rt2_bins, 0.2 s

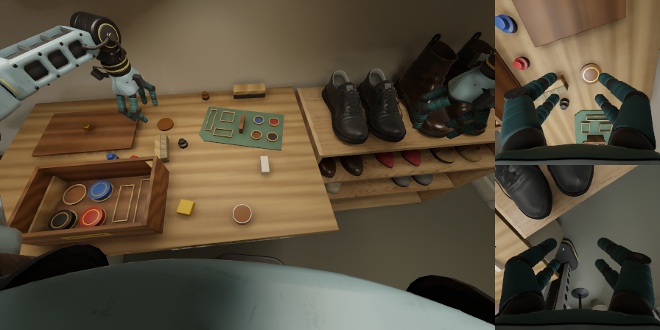R 474 -419 995, 0 0 -100, -33 -95 0, 57, tips 19 -37 130, 19 36 131, -19 36 131, -19 -36 131. L 549 367 908, -1 0 -100, 99 -11 -1, 58, tips 19 37 131, 19 -37 131, -19 -37 131, -19 36 131. Base. Camera 121 5 1348, 50 4 -87, 8 -100 0

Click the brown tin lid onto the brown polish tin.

0 128 128 128 128 128 128 126 128 128 128 128 128 128 128 128 128 128 128 128 141 120 113 128 128 126 125 128 128 128 128 128 128 128 128 128 128 128 128 128 128 128
